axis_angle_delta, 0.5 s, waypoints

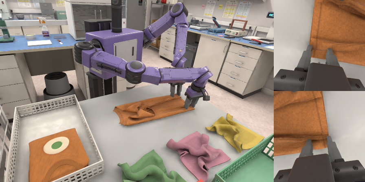R 556 94 803, -12 6 -99, 42 91 0, 38. L 435 148 804, 13 -5 -99, -43 -91 -1, 38. Base. Camera 787 -678 1319, -54 67 -51, 75 66 5

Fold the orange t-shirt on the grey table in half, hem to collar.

right position: 0.0 -0.1 -0.5; rotation: 0.02 0.01 1.00 0.5; gripper: 4.1
left position: 0.2 -0.1 -0.6
